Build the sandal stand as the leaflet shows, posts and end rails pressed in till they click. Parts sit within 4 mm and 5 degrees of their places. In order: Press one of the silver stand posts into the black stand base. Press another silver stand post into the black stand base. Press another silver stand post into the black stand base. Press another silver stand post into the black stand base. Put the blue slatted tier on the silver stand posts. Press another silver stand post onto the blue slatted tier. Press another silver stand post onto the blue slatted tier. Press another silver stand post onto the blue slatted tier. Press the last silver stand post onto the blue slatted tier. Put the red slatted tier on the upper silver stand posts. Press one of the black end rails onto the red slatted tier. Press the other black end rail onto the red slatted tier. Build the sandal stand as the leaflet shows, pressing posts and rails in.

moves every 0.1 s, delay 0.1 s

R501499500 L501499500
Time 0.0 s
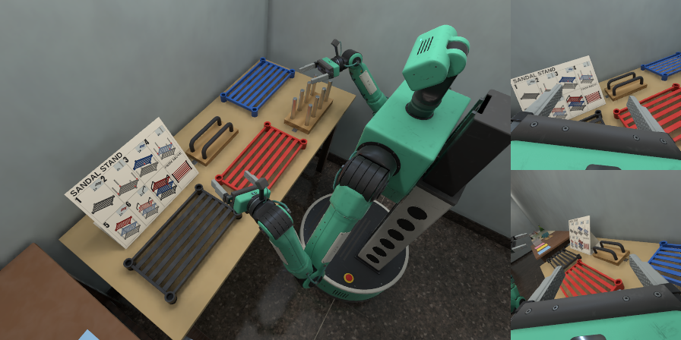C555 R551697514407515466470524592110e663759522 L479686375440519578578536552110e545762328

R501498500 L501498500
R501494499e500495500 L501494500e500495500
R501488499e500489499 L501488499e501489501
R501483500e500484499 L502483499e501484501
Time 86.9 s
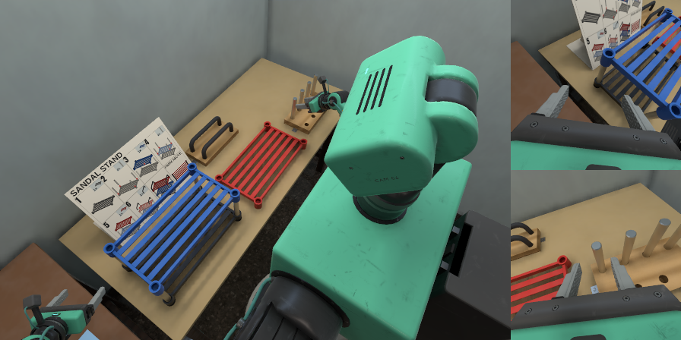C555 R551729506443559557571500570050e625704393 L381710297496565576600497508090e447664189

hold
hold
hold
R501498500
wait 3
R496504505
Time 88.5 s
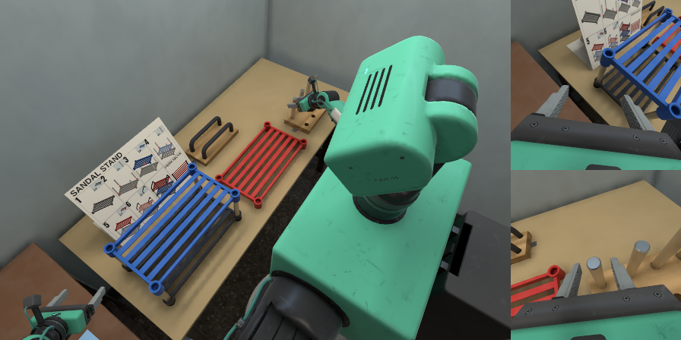C555 R542737517444560557571500570050e615705402 L381710297496565576600497508090e447664189

hold
hold
R501499499500500500460
R501499499500500500460
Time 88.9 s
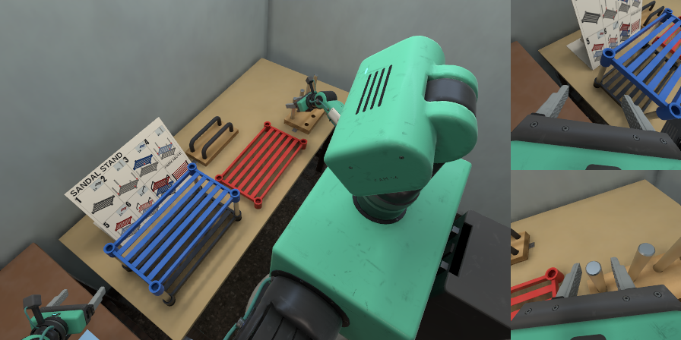C555 R541738518444560557571500570050e614705403 L381710297496565576600497508090e447664189

R501499500500500500463
R501499500
hold
hold
R501489499
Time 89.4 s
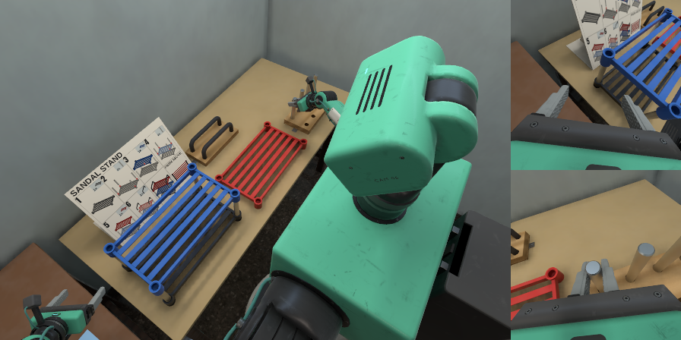C555 R541738518444560557571500570019e614705403 L381710297496565576600497508090e447664189

R500479498
R496473494
R491471488500498500500
R483468477500496500500
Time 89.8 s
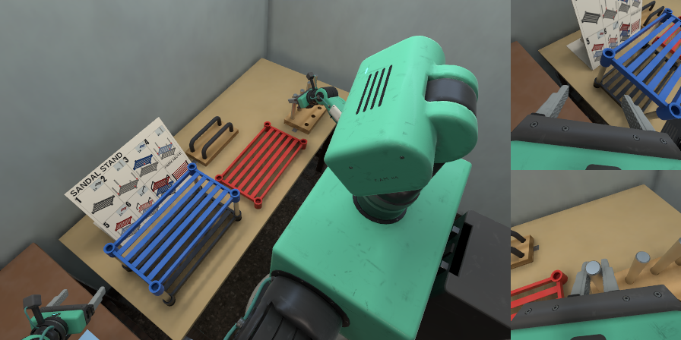C555 R540731517444560557571500570019e615704403 L381710297496565576600497508090e447664189

R476466468500495501500e501503493
R473466464500494501500e498505493
R472465463500494500500
R472466463500494500500
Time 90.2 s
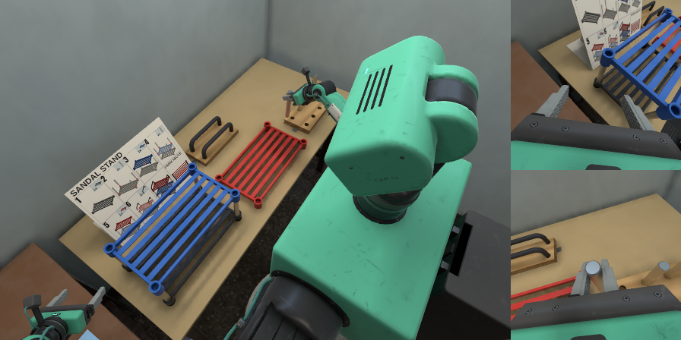C555 R531717505440559554566500575019e616705401 L381710297496565576600497508090e447664189

R473467464500493501500
R473467464500493501500
R473467464500494500500
R472468463500494500500
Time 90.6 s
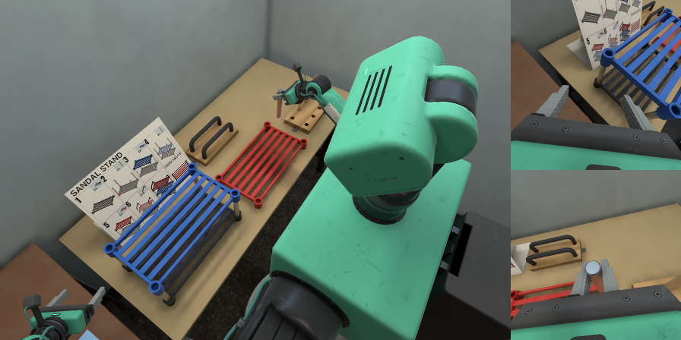C555 R518703489435559548559500581019e615705401 L381710297496565576600497508090e447664189

R471471461499493500500
R470475459499492500500
R469479458500492500500
R468483457500491501500e479504505
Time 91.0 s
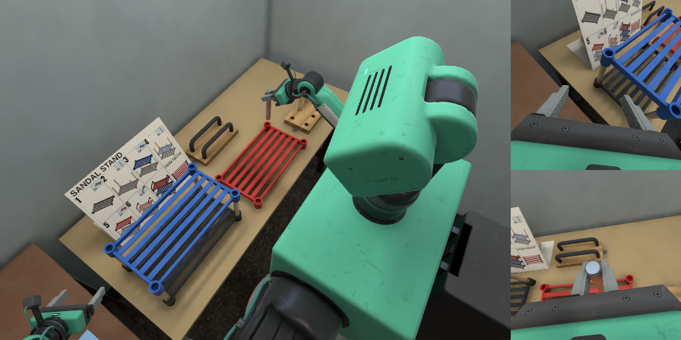C555 R505690472431560541551500586019e610705406 L381710297496565576600497508090e447664189

R467488456500490501500e477506503
R467493455500490500500
R467496455500491500500
R467497454499490501500
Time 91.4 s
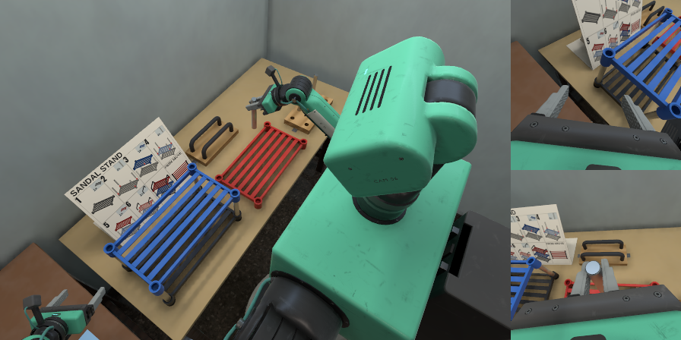C555 R491685452426560531539499592019e601707407 L381710297496565576600497508090e447664188

R467499454499490501500
R467499454500490500500
R467499454500490500500e468507494
R467499455500490500500e467507492
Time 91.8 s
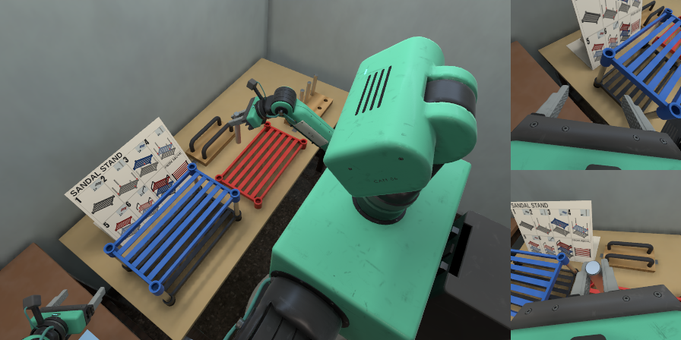C555 R475685432422560520525500597019e590709407 L381710297496565576600497508090e447664188

R467499454500490500500e466506492
R468499454499490500500
R468499455499490501500
R468499455500490501500
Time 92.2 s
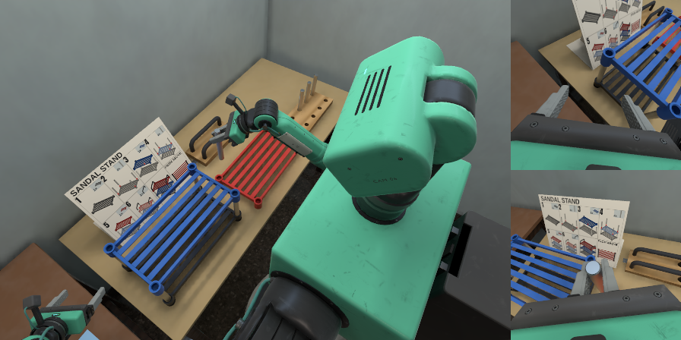C555 R460685412421560509511500599019e575712403 L381710297496565576600497508090e447664188

R468499454500490500500
R468498454500490500500e464500487
R469499455500490501500e465500484
R469499455499490501500e466498484
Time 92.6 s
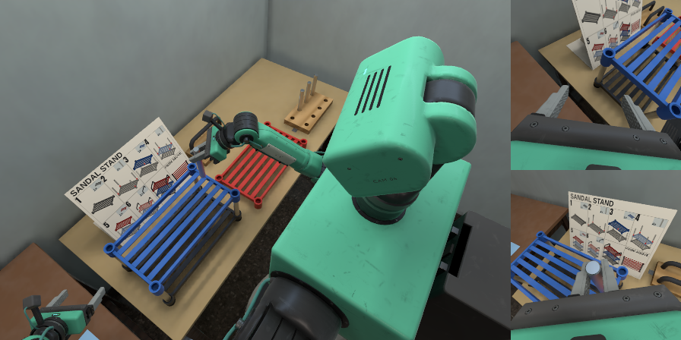C555 R445685392420560497496500600019e560712398 L381710297496565576600497508090e447664188

R469499455499491500500
R468498456500492500500
R468498455500492501500
R469499455500492500500e468493480
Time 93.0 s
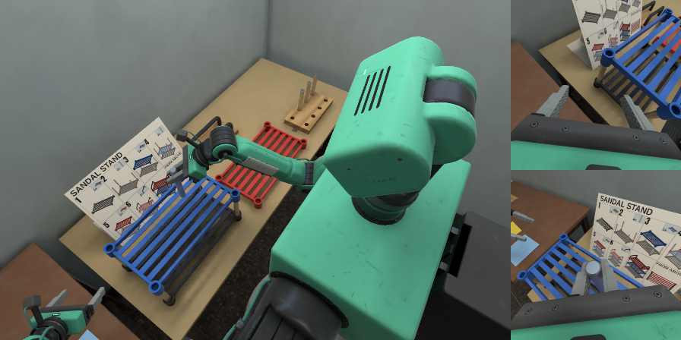C555 R431685371421560486482500598019e545711392 L381710297496565576600497508090e447664188

R469499455500493500500
R469498456500494501500
R468499455499494501500
R469498455499494500500e467481496
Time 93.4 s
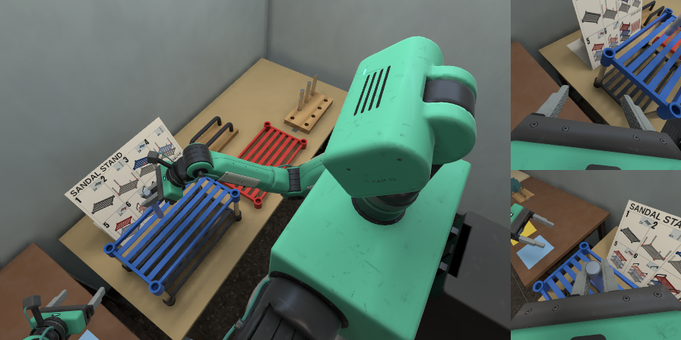C555 R416685351423560477472500596019e531707383 L381710297496565576600497508090e447664188

R469498455500494500500e464474509
R469499457500494500500e464470509
R471499459499494500500e465468508
R477498467499495500500e471470508
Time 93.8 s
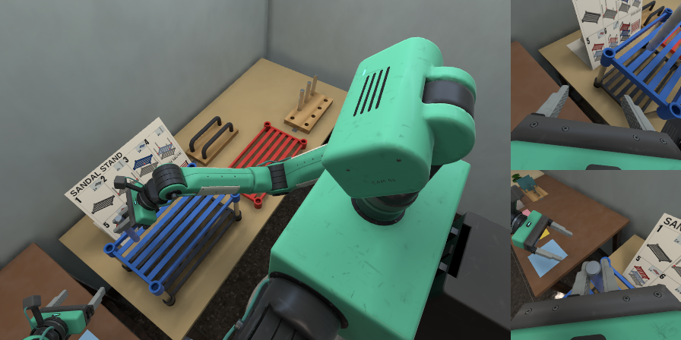C555 R402685331426560470463500593019e516697383 L381710297496565576600497508090e447664188

R485498477e478477506
R494499490500499501500e489488503
hold
R502498501
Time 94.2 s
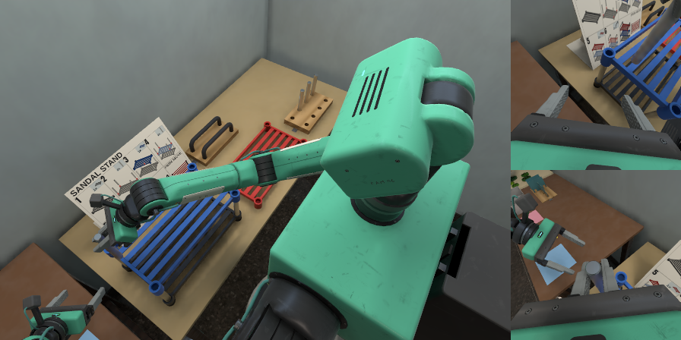C555 R394685321427560467459500591019e507688385 L381710297496565576600497508090e447664188

hold
hold
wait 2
R502499501
hold
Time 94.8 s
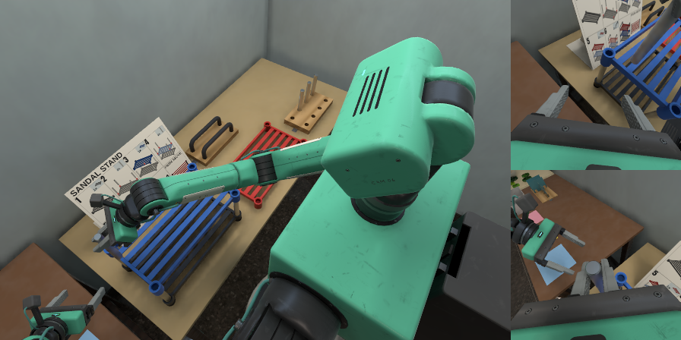C555 R394685321427559467459500591019e507688385 L381710297496565576600497508090e447664188

hold
hold
R494500506
R484502513
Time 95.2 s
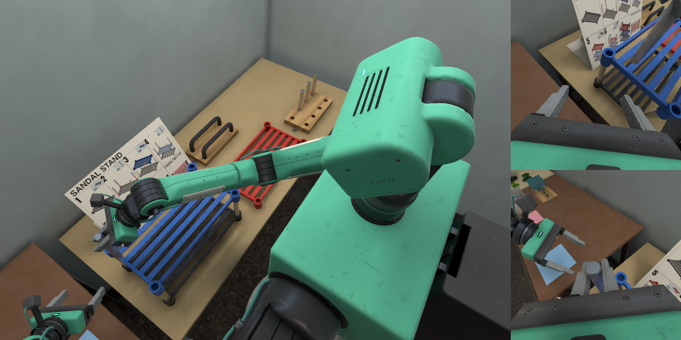C555 R394685321427559467459500591019e507688385 L381710297496565576600497508090e447664188

R475504519
R472505521499500500500
R480508516
R491512508
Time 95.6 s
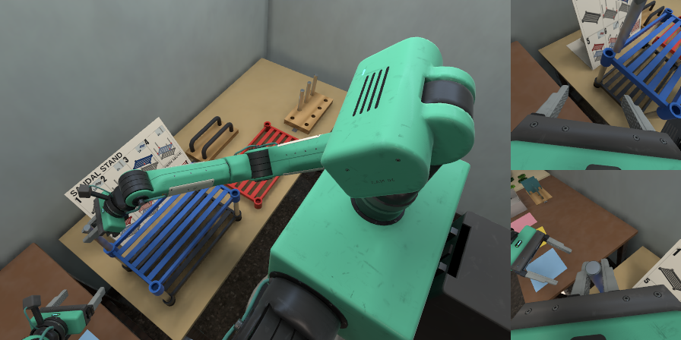C555 R382687329427559466459501591019e503683386 L381710297496565576600497508090e447664188

R499514502 L502498500
R501514501
R502514501
R502515500
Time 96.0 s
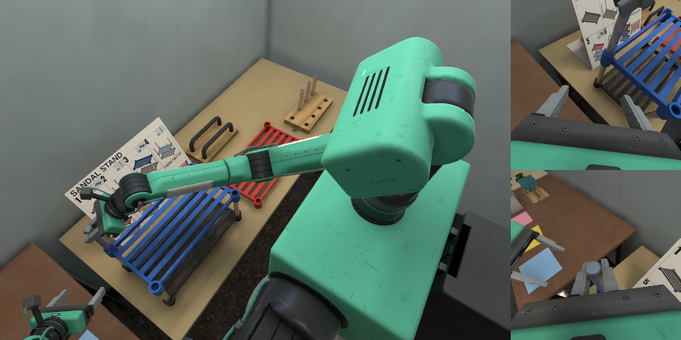C555 R381694330427559466459501591019e504684386 L381710297496565576600497508090e447664188

R501514500
R502514500
hold
hold
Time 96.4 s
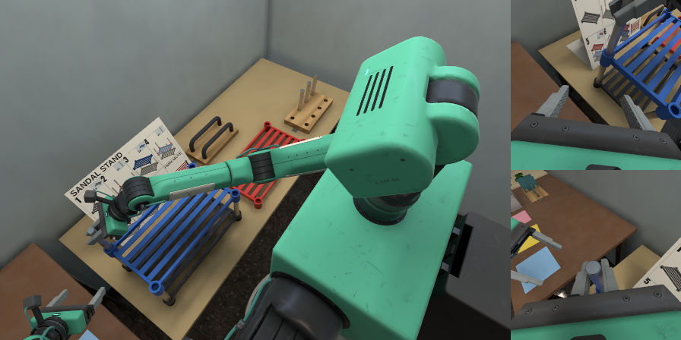C555 R381696330426558466459500591019e505685385 L382710297496565576600497508090e447664188

R502508501
R502502501
R502496501
R502492501
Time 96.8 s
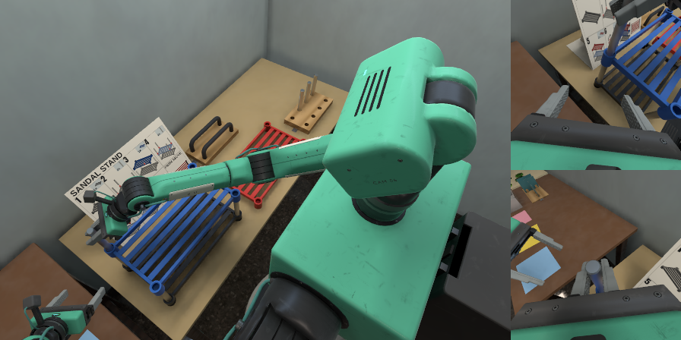C555 R381696330426558466459500591019e505685385 L381710297496565576600497508090e447664189

R502491500
hold
R502496500
hold
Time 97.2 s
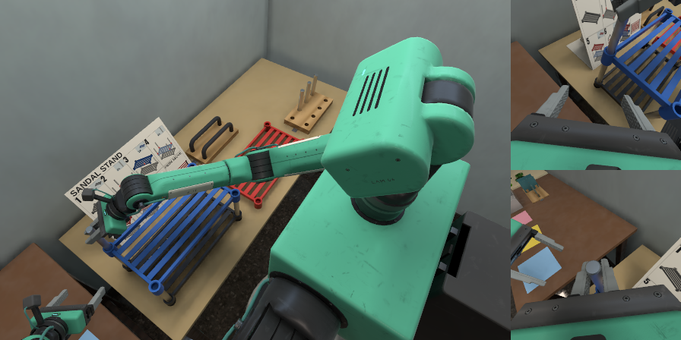C555 R381695330426559466459501591019e504684386 L381710297496565576600497508090e447664188

R501499500
R502502500
R502504500501500499531
R501503500
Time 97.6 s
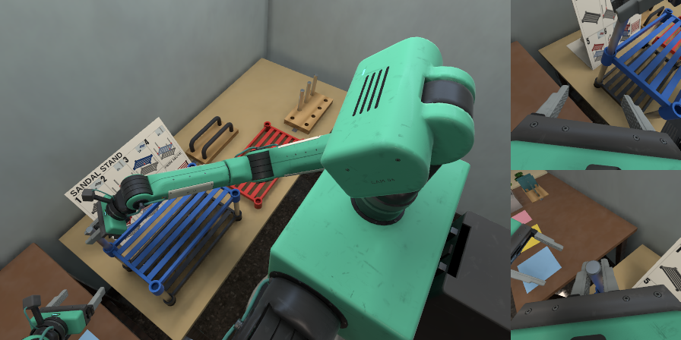C555 R381695330427559466459501591019e504684386 L381710297496565576600497508090e447664188

R501500500500500500500
hold
R504498501
R510493504
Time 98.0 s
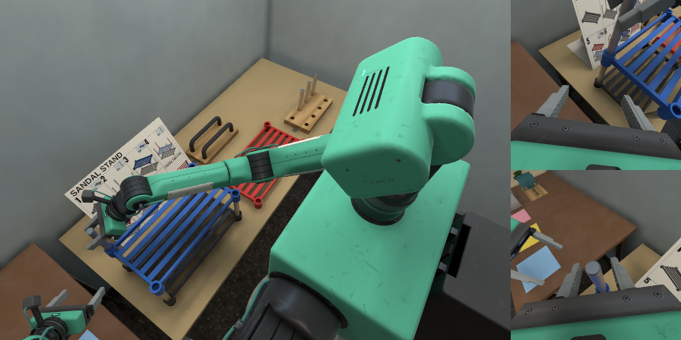C555 R381696330427559466459501591050e504684386 L381710297496565576600497508090e447664188

R516488507
R512490506
R505496502
hold
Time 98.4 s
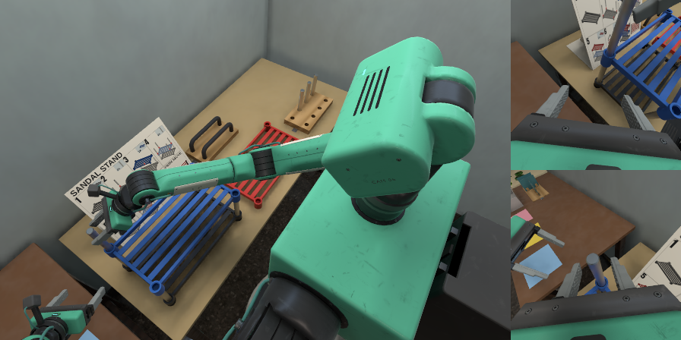C555 R385693332427559467459501591050e506685389 L381710297496565576600497508090e447664188

hold
R514491509
R527484519500502500500
R534485531500504500500e523512522
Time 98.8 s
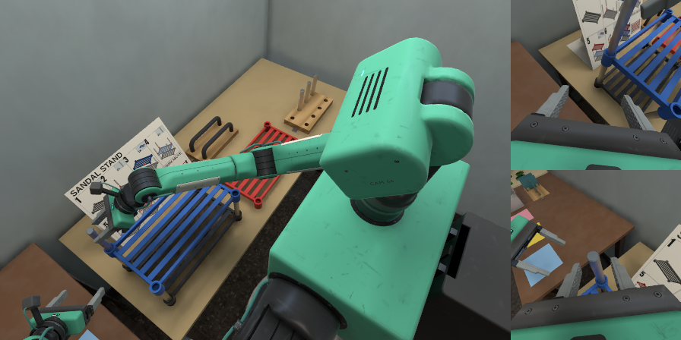C555 R389691334427560467459500591050e508686391 L381710297496565576600497508090e447664188

R537489538500506500500
R538491541500507500500
R538491542500508500500
R537491542500508500500
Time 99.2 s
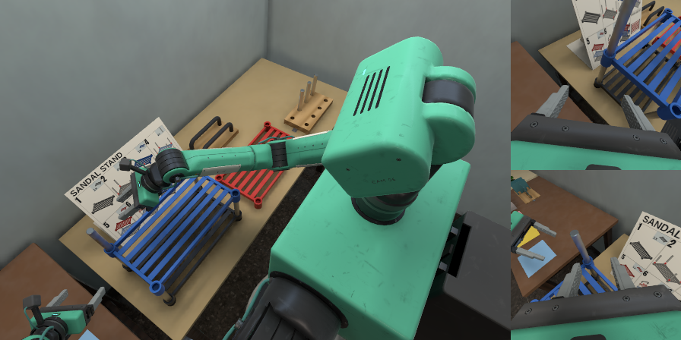C555 R404686350424559474468500595050e520691402 L381710297496565576600497508090e447664188

R537491542500507499500
R538491542500507499500
R538493542500508500500
R538494543500509500500
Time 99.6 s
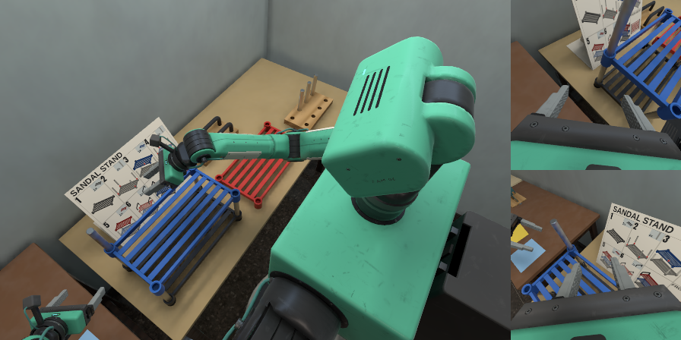C555 R420682369422560482478501598050e534694413 L381710297496565576600497508090e447664188

R538494543500509500500
R538495543500510500500
R538497543500511499500
R538498542499511499500
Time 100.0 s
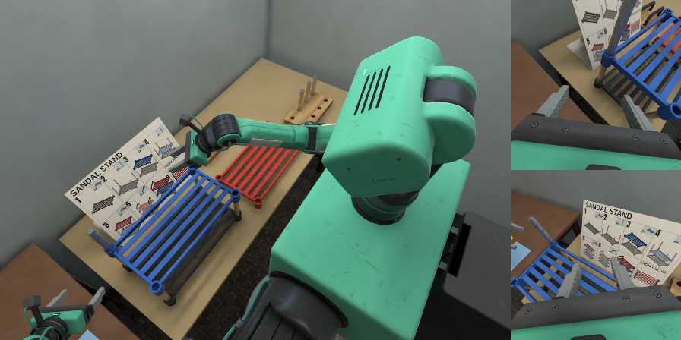C555 R436680387420560494493501600050e550695422 L381710297496565576600497508090e447664188

R538499542499511499500
R539499543500512500500
R539499543501512500500
R539500543500512500500
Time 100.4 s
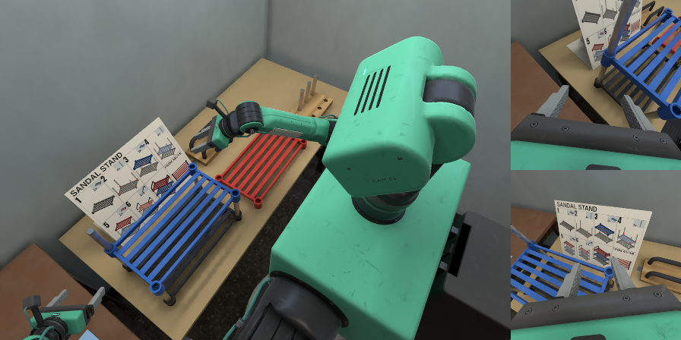C555 R452679406420560507510501599050e569694429 L381710297496565576600497508090e447664188

R538500542500512499500
R538500543500513499500
R538500543500513500500
R539500542500512500500
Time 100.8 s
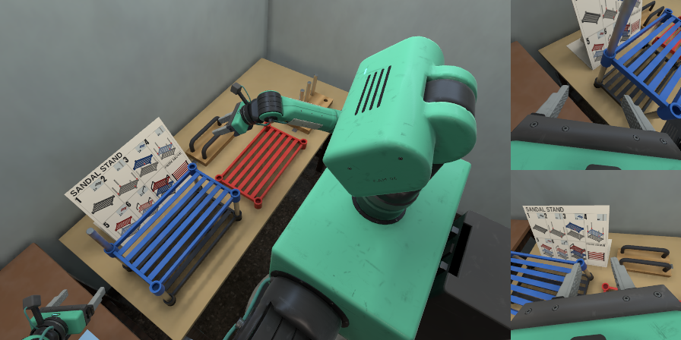C555 R468679425424561522528501596050e588690433 L381710297496565576600497508090e447664188

R540500542500512499500
R539500542500512499500
R539500543500512500500
R539500543500513500500
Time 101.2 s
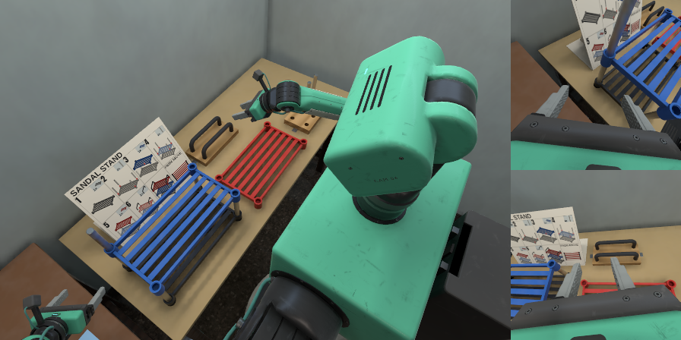C555 R485680443429561535545501589050e607682434 L381710297496565576600497508090e447664188

R539500542500513499500
R539502542501512499500
R539504541501512500500
R539508540500512500500
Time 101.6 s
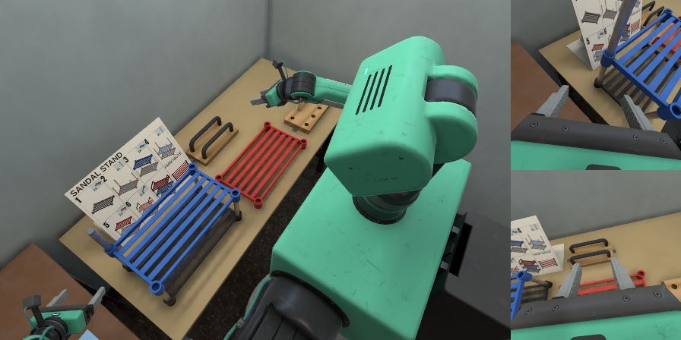C555 R502680462437561547560501580050e624673432 L381710297496565576600497508090e447664189

R538512540500511500500e523496485
R537517539500511499500
R537522538500510499500
R534526536501509500500
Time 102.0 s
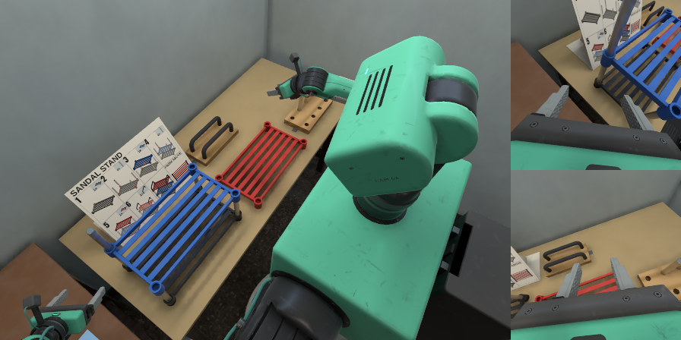C555 R518686479446562557573501569050e635671425 L381710297496565576600497508090e447664189

R533528534501509500500e509510483
R532531532500508500500e507508486
R531533532500508500500e504509488
R531534531500508499500e501510489
